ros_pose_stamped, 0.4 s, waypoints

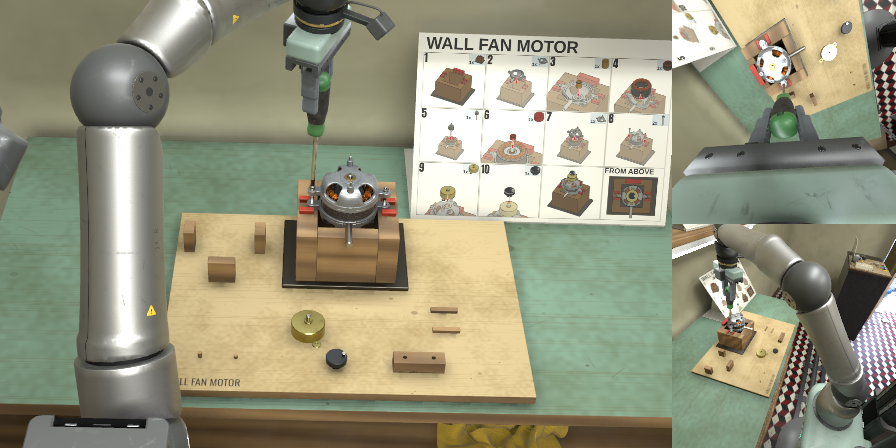R 565 -184 323, 6 0 -100, -92 39 -5, 32. Base. Camera -701 -164 1191, 76 -3 -65, -1 -100 4
pose: {position: {x: 0.5646, y: -0.1840, z: 0.3232}, orientation: {x: -0.553, y: 0.833, z: -0.014, w: 0.025}}
gripper: {position: 0.0323}
base: {forward: 0.0000, left: 0.0000, turn_left: 0.000}

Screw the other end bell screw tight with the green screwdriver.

pose: {position: {x: 0.5647, y: -0.1838, z: 0.3284}, orientation: {x: -0.465, y: 0.885, z: -0.012, w: 0.024}}
gripper: {position: 0.0224}
base: {forward: 0.0000, left: 0.0002, turn_left: 0.000}
